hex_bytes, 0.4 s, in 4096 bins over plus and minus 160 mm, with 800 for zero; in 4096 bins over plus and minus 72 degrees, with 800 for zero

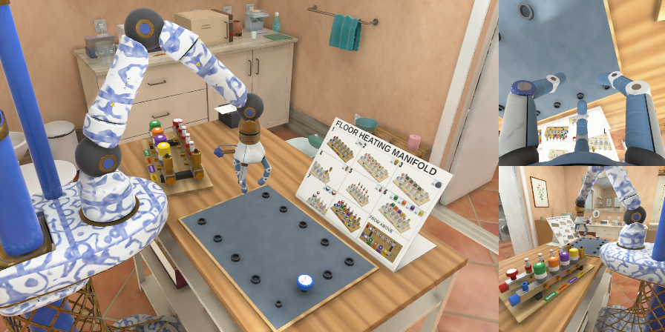R 5 669 1002, 0 100 4, 34 -4 94, 56, tips 0 -36 147, 31 18 146, -31 18 146. Base. Camera 801, 1 52 85, 100 -1 0

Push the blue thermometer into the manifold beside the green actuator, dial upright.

4A249A86880F7FC7BC9B4800800800800800800800800800800800800
